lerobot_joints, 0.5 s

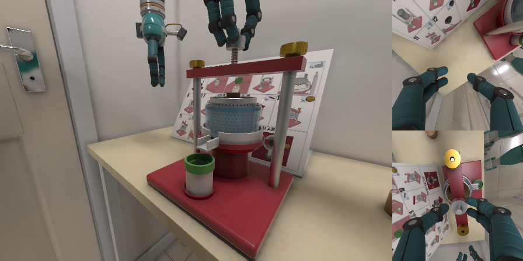R joints 140 16 -68 66 106 -103 -84, 437 155 259, 0 -1 -100, -98 22 0, 32, tips 0 -25 145, 12 24 147, -12 24 147. L joints 108 99 -64 105 -73 99 -104, 465 385 201, -1 0 -100, -75 -66 1, 35, tips 0 27 146, 12 -26 147, -12 -26 147. Torso joints 363. Base. Head 34 15. Camera 170 53 174, 80 55 -26, 56 -83 0
{"right_j1.pos": 139.7, "right_j2.pos": 16.2, "right_j3.pos": -68.1, "right_j4.pos": 65.9, "right_j5.pos": 105.8, "right_j6.pos": -103.1, "right_j7.pos": -83.8, "right_grip.pos": 26, "right_thumb_x.pos": 0.0, "right_thumb_y.pos": -25.1, "right_thumb_z.pos": 145.5, "right_index_x.pos": 11.5, "right_index_y.pos": 24.3, "right_index_z.pos": 146.9, "right_middle_x.pos": -11.5, "right_middle_y.pos": 24.3, "right_middle_z.pos": 146.6, "left_j1.pos": 108.1, "left_j2.pos": 98.8, "left_j3.pos": -63.8, "left_j4.pos": 104.6, "left_j5.pos": -73.3, "left_j6.pos": 99.4, "left_j7.pos": -104.2, "left_grip.pos": 28, "left_thumb_x.pos": 0.0, "left_thumb_y.pos": 26.8, "left_thumb_z.pos": 145.6, "left_index_x.pos": 11.5, "left_index_y.pos": -25.7, "left_index_z.pos": 146.8, "left_middle_x.pos": -11.5, "left_middle_y.pos": -25.8, "left_middle_z.pos": 147.0, "t1.pos": 363.4, "forward.pos": 0.0, "left.pos": 0.0, "turn_left.pos": 0.0, "pan.pos": 34.4, "tilt.pos": 15.0}

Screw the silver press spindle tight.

{"right_j1.pos": 137.8, "right_j2.pos": 15.0, "right_j3.pos": -64.3, "right_j4.pos": 65.8, "right_j5.pos": 102.4, "right_j6.pos": -105.5, "right_j7.pos": -146.4, "right_grip.pos": 17, "right_thumb_x.pos": 0.0, "right_thumb_y.pos": -20.1, "right_thumb_z.pos": 145.5, "right_index_x.pos": 11.5, "right_index_y.pos": 18.3, "right_index_z.pos": 146.9, "right_middle_x.pos": -11.5, "right_middle_y.pos": 19.3, "right_middle_z.pos": 146.6, "left_j1.pos": 108.1, "left_j2.pos": 98.8, "left_j3.pos": -63.8, "left_j4.pos": 104.6, "left_j5.pos": -73.3, "left_j6.pos": 99.4, "left_j7.pos": -104.2, "left_grip.pos": 28, "left_thumb_x.pos": 0.0, "left_thumb_y.pos": 27.2, "left_thumb_z.pos": 145.2, "left_index_x.pos": 11.5, "left_index_y.pos": -25.7, "left_index_z.pos": 146.8, "left_middle_x.pos": -11.5, "left_middle_y.pos": -26.6, "left_middle_z.pos": 146.2, "t1.pos": 363.7, "forward.pos": 0.0, "left.pos": 0.0, "turn_left.pos": 0.0, "pan.pos": 34.2, "tilt.pos": 15.0}
